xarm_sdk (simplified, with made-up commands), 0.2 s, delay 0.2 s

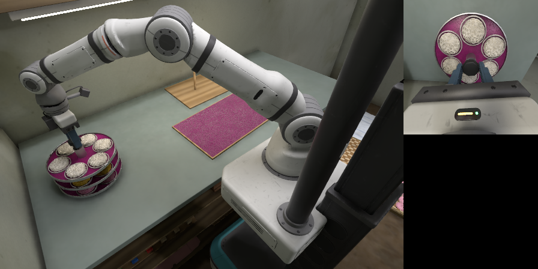R 510 521 974, 0 1 -100, -99 -17 -1, 38. Base. Camera -183 499 1469, 61 -42 -67, -60 -80 -4
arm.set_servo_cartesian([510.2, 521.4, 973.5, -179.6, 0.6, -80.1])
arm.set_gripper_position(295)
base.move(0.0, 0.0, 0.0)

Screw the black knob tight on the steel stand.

arm.set_servo_cartesian([510.4, 521.5, 973.3, -180.2, 0.5, -130.6])
arm.set_gripper_position(220)
